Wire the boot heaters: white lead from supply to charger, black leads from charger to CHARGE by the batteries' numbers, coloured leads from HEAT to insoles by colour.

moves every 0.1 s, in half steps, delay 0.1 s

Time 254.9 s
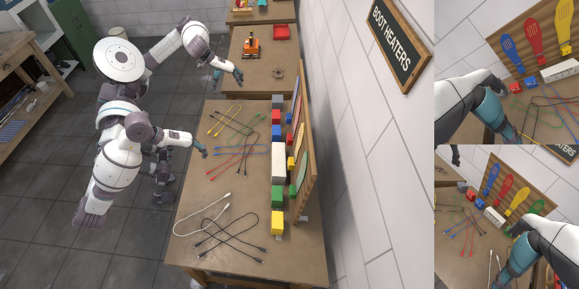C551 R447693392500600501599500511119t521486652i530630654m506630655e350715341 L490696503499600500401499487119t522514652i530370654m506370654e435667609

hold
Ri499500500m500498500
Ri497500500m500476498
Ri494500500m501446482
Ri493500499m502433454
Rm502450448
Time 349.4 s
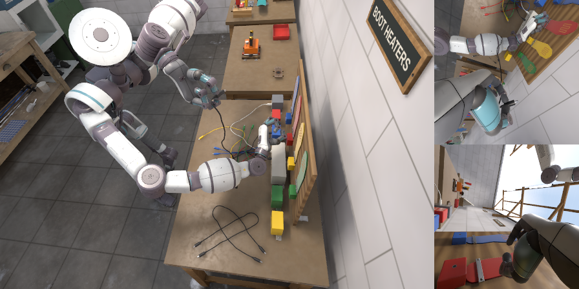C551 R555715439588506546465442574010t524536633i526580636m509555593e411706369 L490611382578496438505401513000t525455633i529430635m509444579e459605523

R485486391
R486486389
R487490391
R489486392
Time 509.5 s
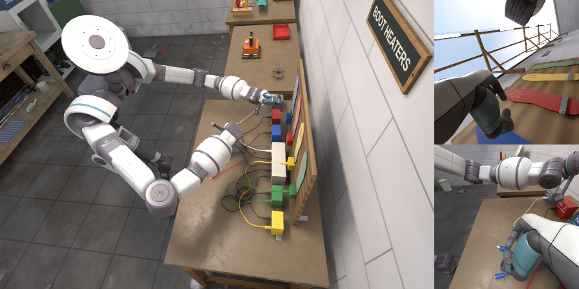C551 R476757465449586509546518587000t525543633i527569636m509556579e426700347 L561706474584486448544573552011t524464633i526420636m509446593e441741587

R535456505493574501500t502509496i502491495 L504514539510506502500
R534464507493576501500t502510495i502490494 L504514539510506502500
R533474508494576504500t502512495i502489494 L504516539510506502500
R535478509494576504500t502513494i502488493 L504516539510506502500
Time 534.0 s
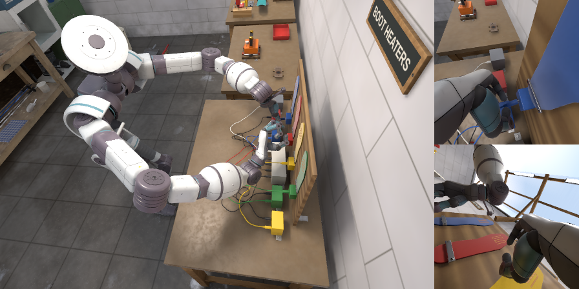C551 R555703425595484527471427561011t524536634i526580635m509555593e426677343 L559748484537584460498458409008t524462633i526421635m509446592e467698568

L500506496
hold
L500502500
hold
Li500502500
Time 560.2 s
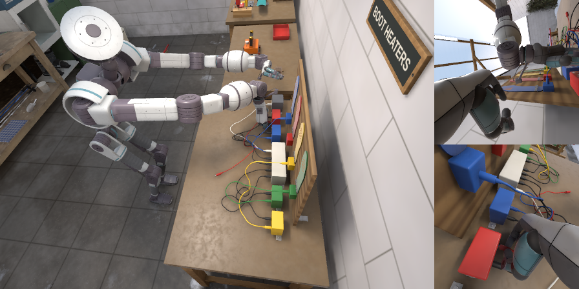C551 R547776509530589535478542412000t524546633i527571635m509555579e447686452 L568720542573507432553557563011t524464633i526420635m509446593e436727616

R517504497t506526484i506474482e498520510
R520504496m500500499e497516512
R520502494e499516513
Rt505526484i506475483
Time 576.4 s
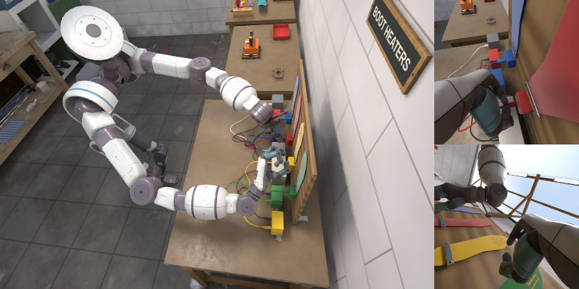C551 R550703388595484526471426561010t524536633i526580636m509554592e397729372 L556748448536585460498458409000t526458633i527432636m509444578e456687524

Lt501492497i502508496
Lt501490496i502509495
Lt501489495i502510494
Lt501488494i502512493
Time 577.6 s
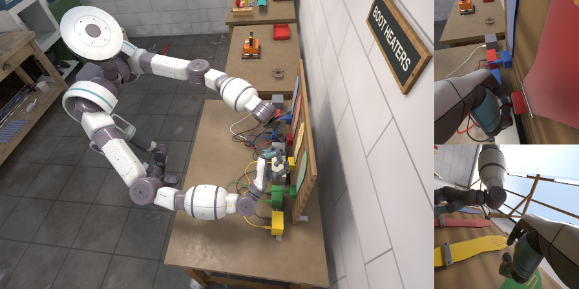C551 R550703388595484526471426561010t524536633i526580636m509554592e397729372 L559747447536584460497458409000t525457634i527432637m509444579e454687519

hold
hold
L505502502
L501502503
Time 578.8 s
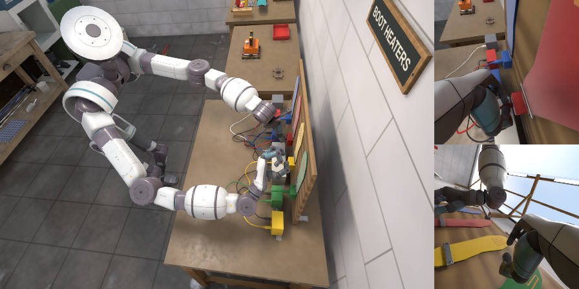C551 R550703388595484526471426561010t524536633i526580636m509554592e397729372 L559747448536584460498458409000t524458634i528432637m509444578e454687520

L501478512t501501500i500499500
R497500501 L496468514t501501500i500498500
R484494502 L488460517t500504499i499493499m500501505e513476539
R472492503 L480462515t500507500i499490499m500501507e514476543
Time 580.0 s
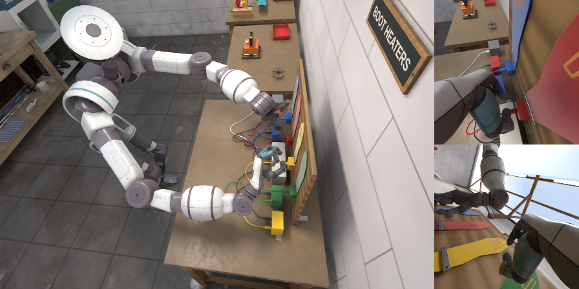C551 R546702388595484527471426561010t524536633i526580636m509554592e393730369 L556738452536584460498458409011t524464633i526419635m508446592e457682529

hold
hold
hold
hold
R465490504t500497500i499503499 L460488506t500504500i499496500
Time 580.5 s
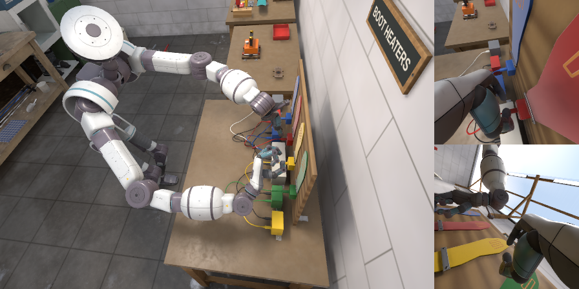C551 R546702388595484526471426561010t524536633i526580636m509554592e393730369 L556738452536584460498458409010t524464633i526420635m508446592e457682529

R432480509t500493501i499507500 L420476512t500508500i499493500
R409472512t500490502i499510500 L396476517t500510500i499490500e519494596
R410466515t500489502i499511501 L393484514t500510502i499490501e511496577
R419474510t500493501 L402500509t500506501e506504560
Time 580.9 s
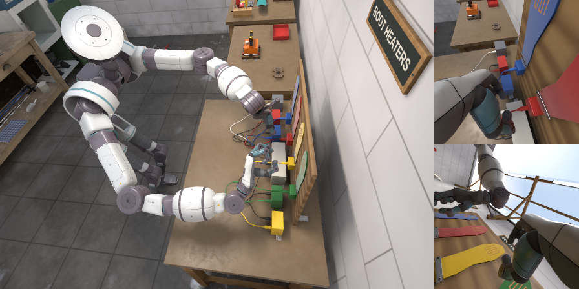C551 R535699390595485526471426561019t524530634i525586635m509554592e381732362 L544735453537584461497458409020t524470633i525414635m508446592e460681542

R434480506t500496500 L416508506e504508545
R454490506 L439510504e502512529
R472492505 L462506503t500501500e501514518
R488496503 L482502501e499510506
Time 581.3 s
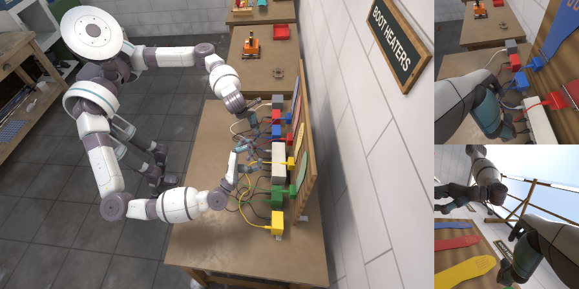C551 R521695391595485526472426561030t524523635i525593636m509554592e366732355 L526735455537584461497459409029t524476634i524407636m508446592e461682553

L494502499499500502500
hold
hold
hold
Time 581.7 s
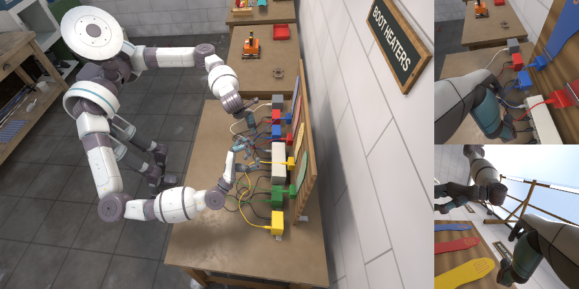C551 R519694392595484526471426561030t524523635i525593636m509554592e365732355 L524735455537584460498458409030t524477635i524407636m508446592e461684554

hold
L500502500
R501500498
hold
L499500497
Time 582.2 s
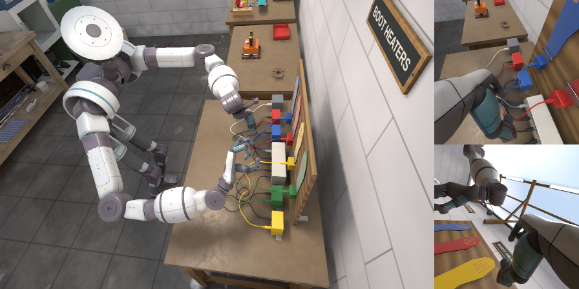C551 R519694392595484527471427561030t524523635i525593636m509554592e365732355 L524736455536584460498458409030t524477635i524407636m508446592e461684553

hold
L500500500
hold
hold
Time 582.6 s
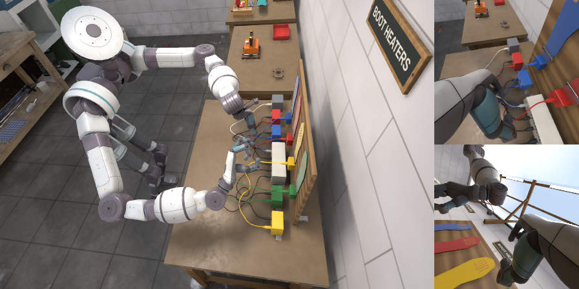C551 R519694392595484527471427561030t524523635i525593636m509554592e365732355 L524736455536584460498458409030t524477635i524407636m508446592e461684553

hold
hold
hold
hold
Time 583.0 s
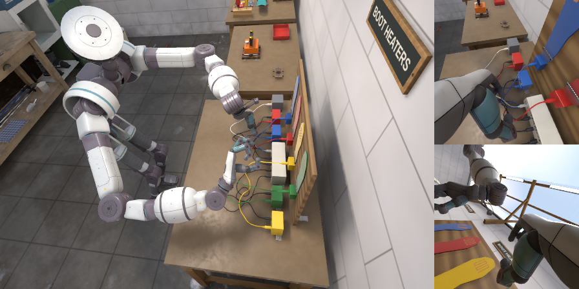C551 R519694392595484527471427561030t524523635i525593636m509554592e365732355 L524736455536584460498458409030t524477635i524407636m508446592e461684553

hold
hold
hold
hold
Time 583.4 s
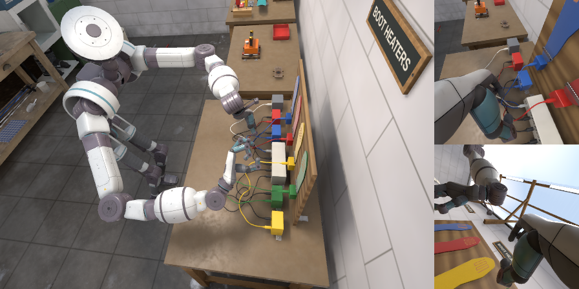C551 R519694392595484527471427561030t524523635i525593636m509554592e365732355 L524736455536584460498458409030t524477635i524407636m508446592e461684553

done
